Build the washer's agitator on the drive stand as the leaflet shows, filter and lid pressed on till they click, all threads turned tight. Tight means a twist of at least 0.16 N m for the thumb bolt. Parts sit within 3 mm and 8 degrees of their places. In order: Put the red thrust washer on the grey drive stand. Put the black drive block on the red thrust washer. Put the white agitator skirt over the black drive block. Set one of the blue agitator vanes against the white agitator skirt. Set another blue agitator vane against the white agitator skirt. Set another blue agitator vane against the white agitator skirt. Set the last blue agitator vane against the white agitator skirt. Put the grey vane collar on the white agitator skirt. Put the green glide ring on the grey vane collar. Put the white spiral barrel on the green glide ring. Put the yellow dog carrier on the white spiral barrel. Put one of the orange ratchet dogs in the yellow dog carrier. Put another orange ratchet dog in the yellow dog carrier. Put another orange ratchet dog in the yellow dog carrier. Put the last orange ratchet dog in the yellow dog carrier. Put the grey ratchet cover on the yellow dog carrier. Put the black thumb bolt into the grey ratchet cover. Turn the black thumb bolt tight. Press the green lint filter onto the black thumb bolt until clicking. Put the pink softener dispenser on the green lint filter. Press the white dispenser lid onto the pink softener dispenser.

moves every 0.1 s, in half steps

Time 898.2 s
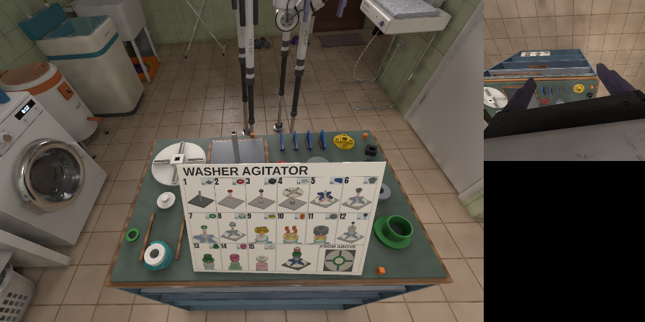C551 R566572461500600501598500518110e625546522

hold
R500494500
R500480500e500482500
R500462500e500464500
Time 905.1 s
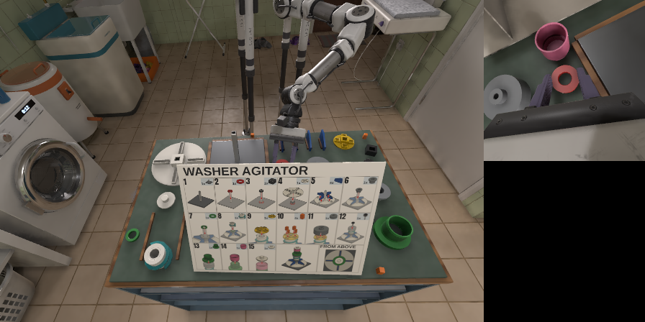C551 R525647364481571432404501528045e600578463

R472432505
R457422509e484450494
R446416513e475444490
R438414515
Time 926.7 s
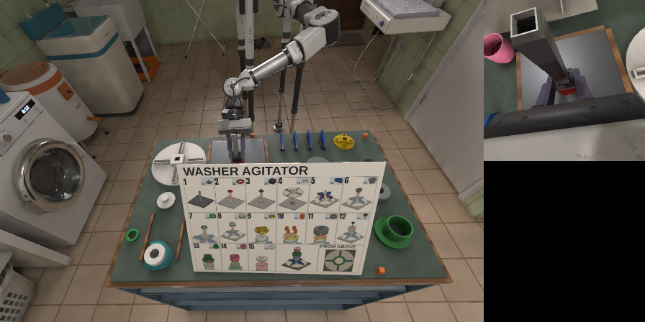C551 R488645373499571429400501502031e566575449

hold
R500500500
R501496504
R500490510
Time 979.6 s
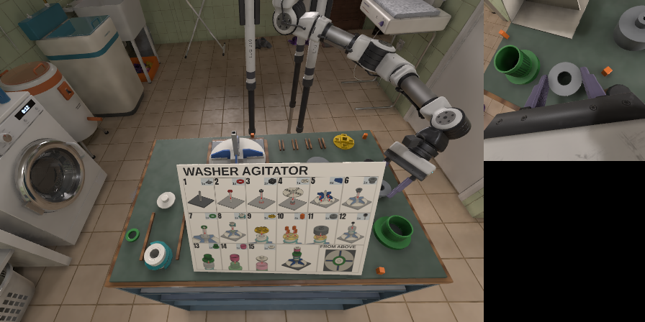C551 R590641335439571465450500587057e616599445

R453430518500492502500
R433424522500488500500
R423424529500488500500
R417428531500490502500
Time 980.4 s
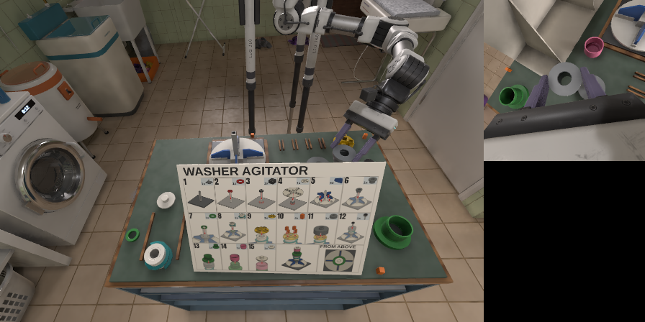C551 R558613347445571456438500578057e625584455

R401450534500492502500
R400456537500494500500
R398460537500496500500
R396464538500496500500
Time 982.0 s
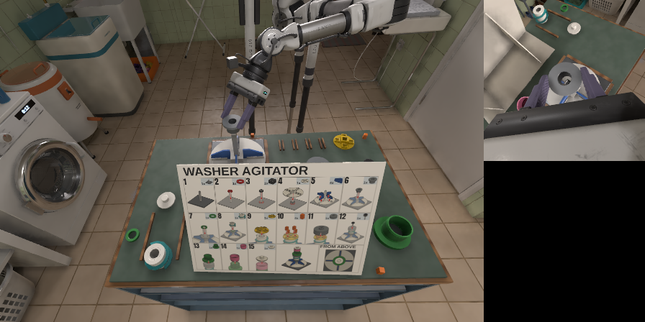C551 R487605373449571451430500572057e602556430

hold
hold
R500504502
R500508502
R500516502498500500500
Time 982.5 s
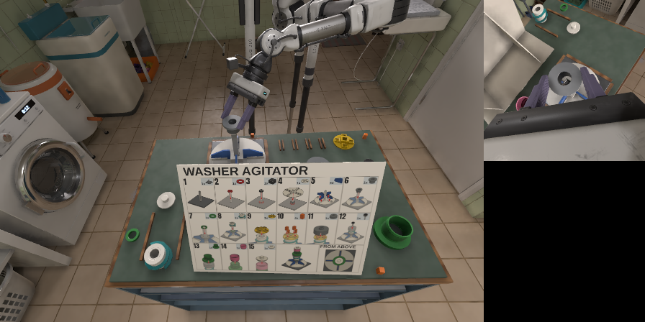C551 R487606374449571451430500572057e602556430

R500524500
R500538500
R500548500
R500560500
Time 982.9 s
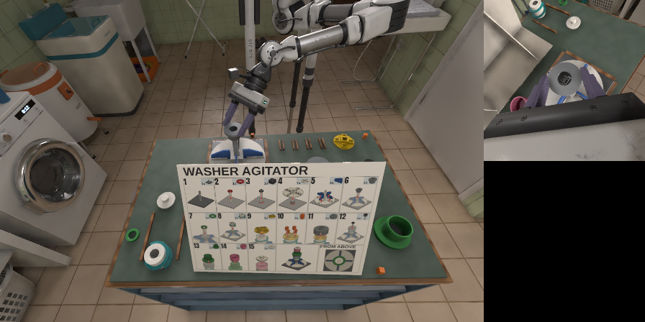C551 R487614374449571451431500572057e602561429

R500568500
R500574500
R502572500
R502560500
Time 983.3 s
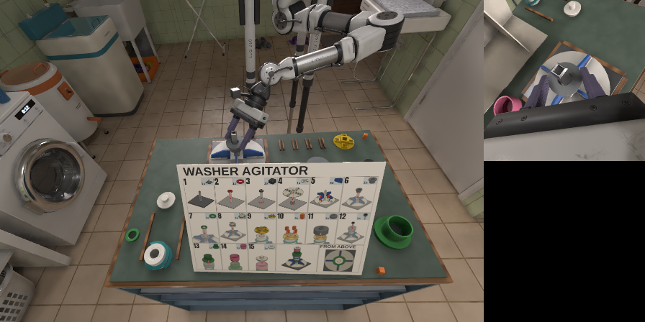C551 R486627374449571451431500572057e602571427

R500546500
R500530500
R500516500
hold
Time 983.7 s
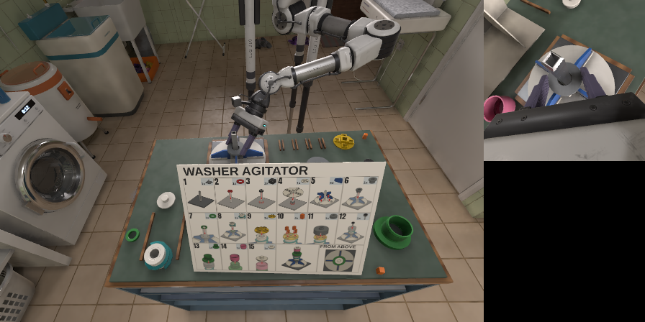C551 R486634374449571451431500572057e602577427

hold
hold
R500500500500500500513
hold
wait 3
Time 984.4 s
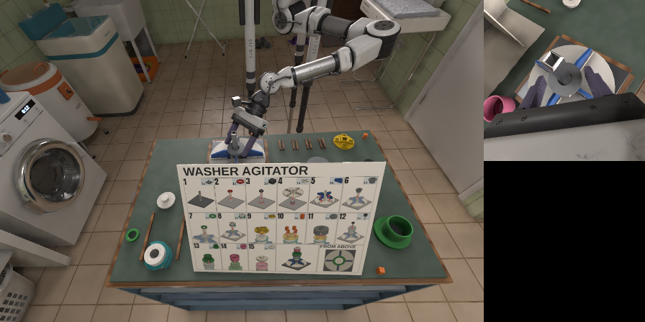C551 R486634374449571451431500572070e602577427

hold
R503496503
R508490506
R514480513
R522468521e522468521
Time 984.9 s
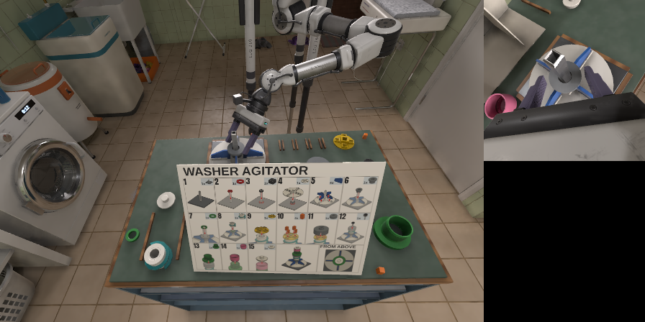C551 R487633375449571451431500572070e604575428

R522452523e523454525
R519436520e521448526
R512424514500500500484e512444522
R505418505e507438519
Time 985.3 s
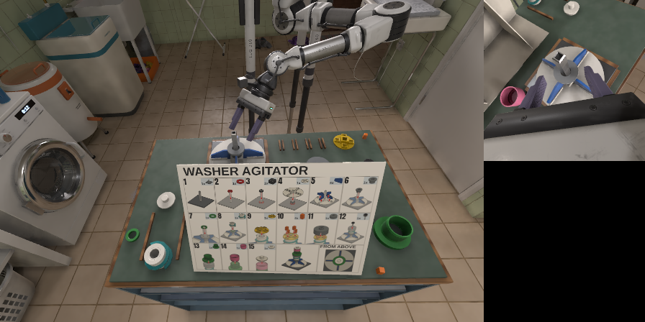C551 R492620379449570451430500572070e608565433

R502426500e499446515
R500444498e498462511
R500468500e502480508
R500486500
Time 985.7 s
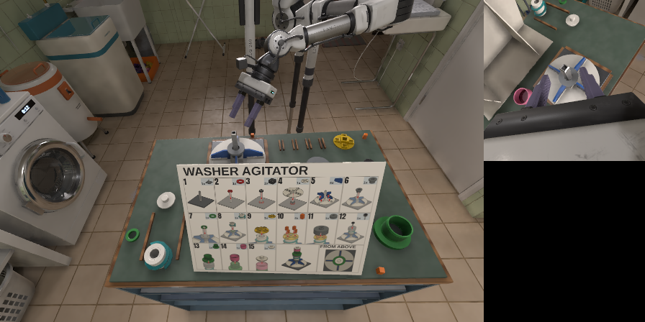C551 R492609379449571451430500572054e608557435

hold
hold
hold
B500499500
B500496500
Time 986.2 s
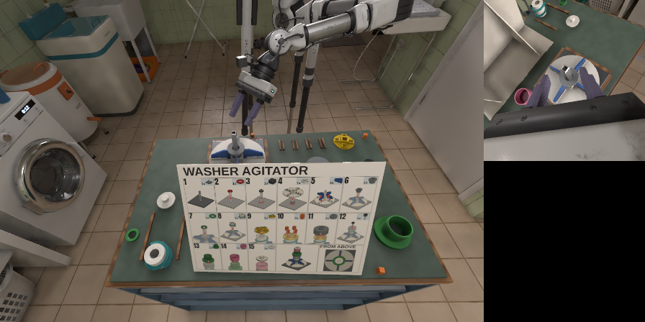C551 R492608379449571451430500572054e608557435

B501491500
B503486500
B504481500
B505476500
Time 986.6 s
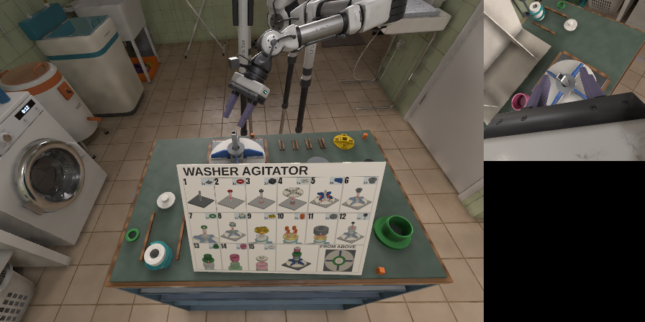C551 R487608378449571451430500572054e603557435

B505472500
B506468500
B507465500
B508462500
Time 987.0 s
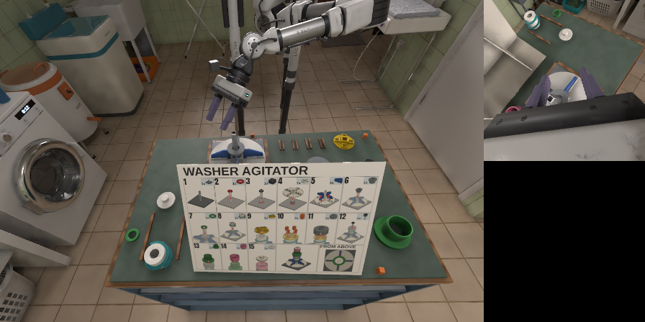C551 R473608376449571451430500572054e590557432

B508459500
B509457499
B509455499
B509454500
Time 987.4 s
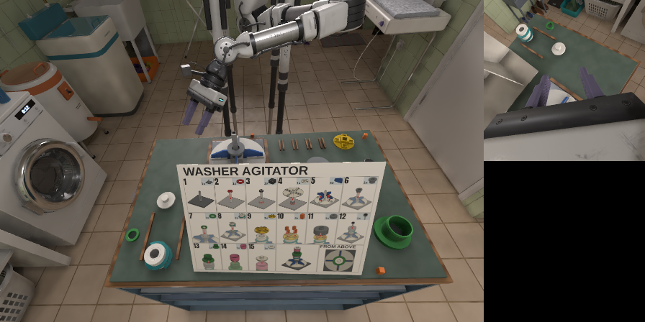C551 R454608372449571451430500572054e572557429

B509454500
B509454500
B509454500
B509455500
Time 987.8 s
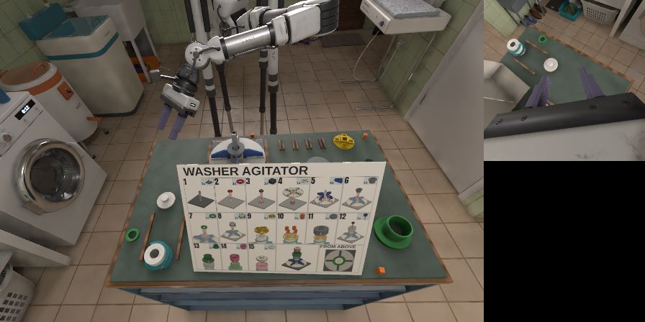C551 R436608369449571451430500572054e553557425

B509457500
B508459499
B508461500
B507464500
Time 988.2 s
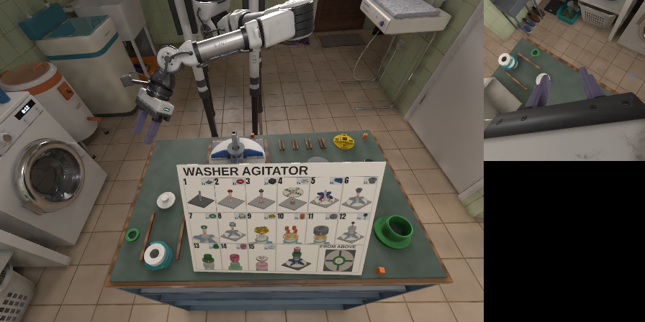C551 R421608366449571451431500572054e536557422

B507468500
B506472500
B505476500
B503481500
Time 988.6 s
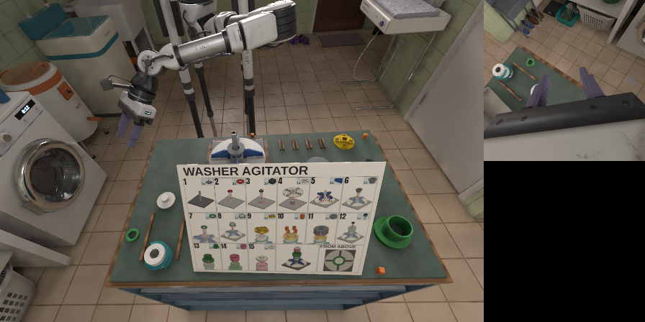C551 R408608363449571451430500572054e524557419

B502485499
B502490500
hold
hold
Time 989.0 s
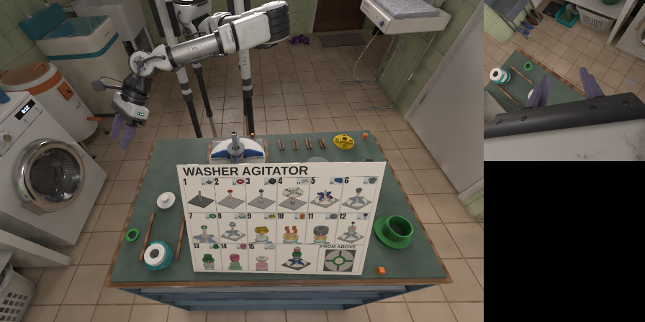C551 R404608363449571451430500572054e520557419

hold
hold
hold
hold
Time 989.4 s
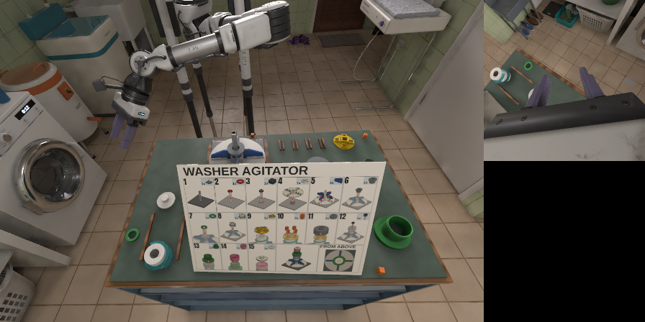C551 R404608363449571451431500572054e520557419

hold
R500500490500490500500
R501502477502478500500
R500508459503462497500
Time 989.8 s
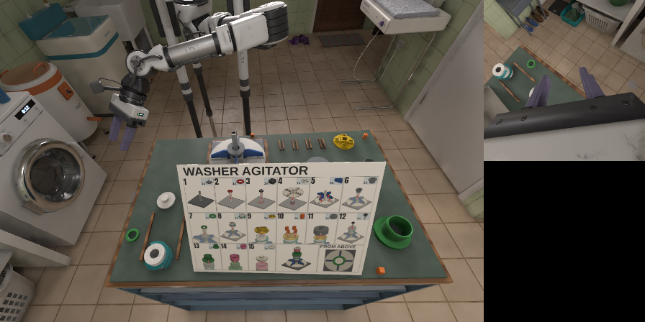C551 R404608361453571448426500567054e518557417

R501514444503448497500
R500520432503438497500
R500526426503432497500
R500532424505430497500
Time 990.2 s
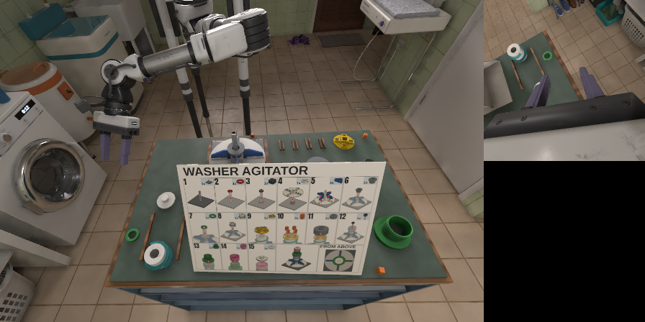C551 R405612348478574436405500532054e504556406

R500538426506430499500
R501544428504432499500
R501548428504432501500
R501552430504430501500
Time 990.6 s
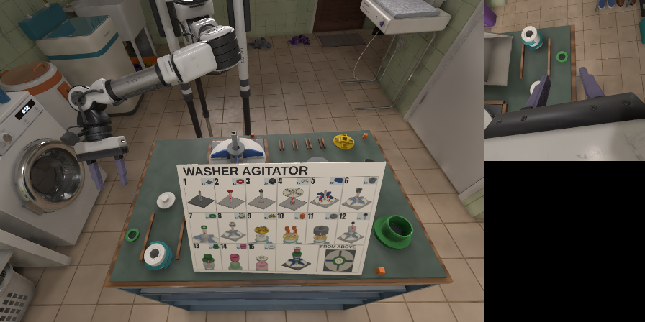C551 R405621332510576436401500485054e484561395

R500558432504430501500
R499560438504434501500
R499558447505440503500
R499546461503452503500
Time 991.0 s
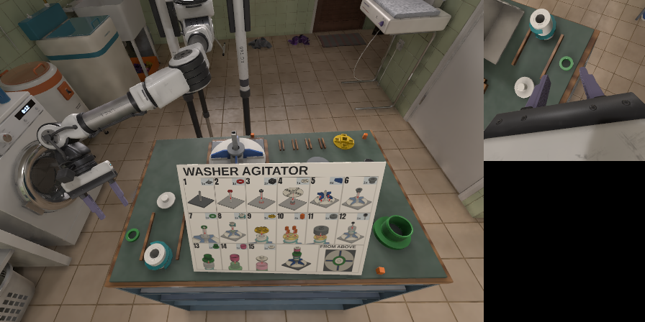C551 R405632320537578450419501442054e463571389

R500532475502468501500
R501516487500484500500
R501506496
hold
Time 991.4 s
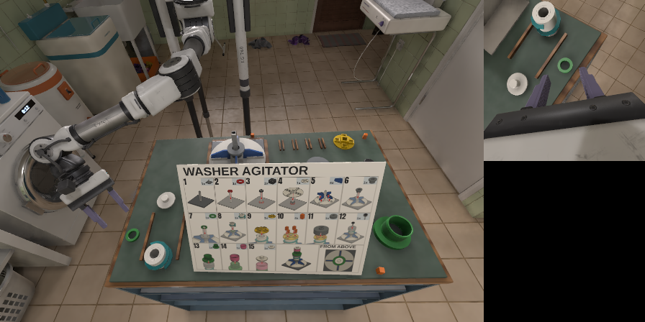C551 R405637316543579456428501430054e455575389

hold
R503506495
R508514492
R515528486
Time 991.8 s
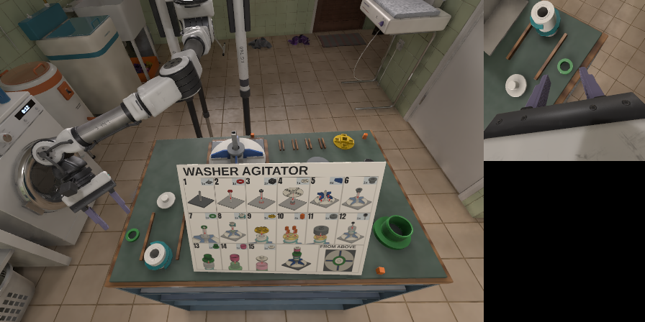C551 R406638315543579456428501430054e455576389

R520538481
R523546476
R523544476
R520540481
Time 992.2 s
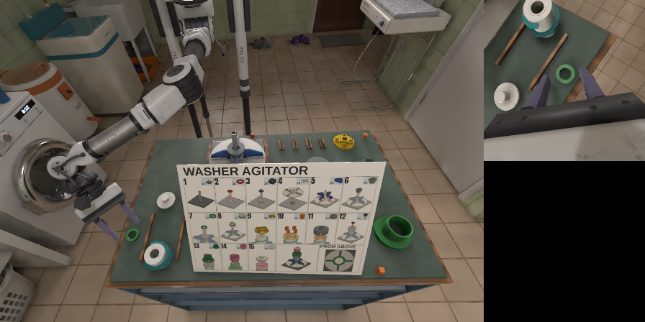C551 R410646311543579456428501430054e456580389

R517530484
R512520489
R506512492
hold
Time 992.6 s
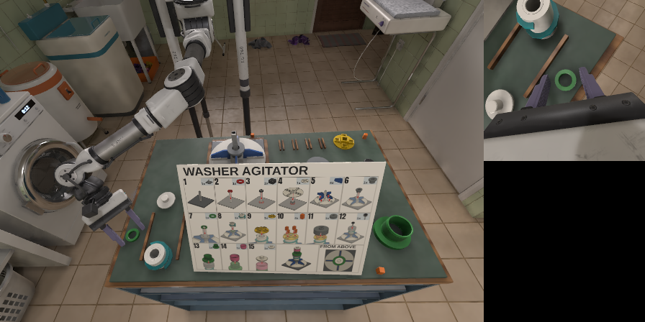C551 R412651309543579456428501431054e456583389

hold
hold
R500500500500500500460
R500500500500500500460
R500500500500500500460
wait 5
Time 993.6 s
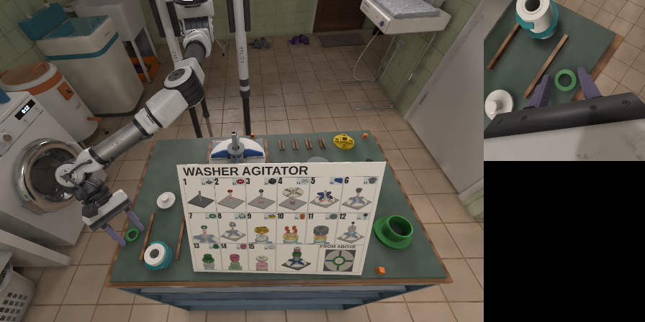C551 R412651309543579456428501431049e456583389

R500500500500500500460
hold
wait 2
R500492500
R500482502
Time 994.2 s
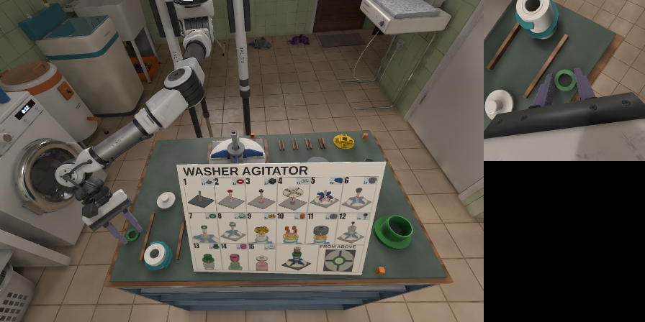C551 R412651309543579456428501431037e456583389

R508466506
R516456515
R536446528
R554444542
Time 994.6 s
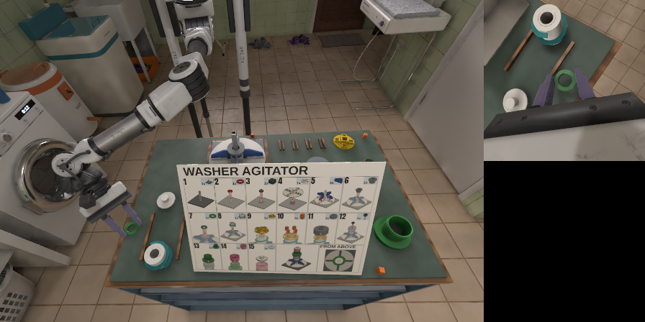C551 R414644311543579456428500431037e463578389

R569444555
R575444562
R579442563502500500500e596444530
R579444563e593446537
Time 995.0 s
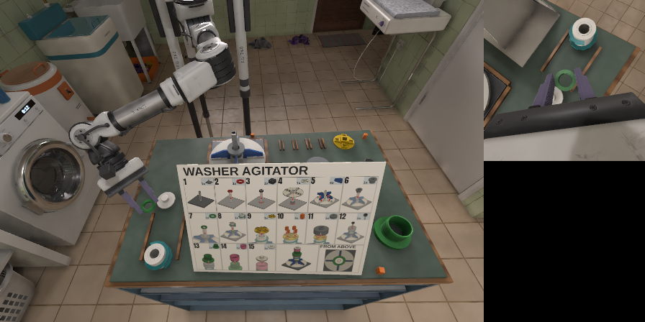C551 R430631323543579455428500431037e483568393

R580446565e590454542
R580448565
R580450565
R580450567
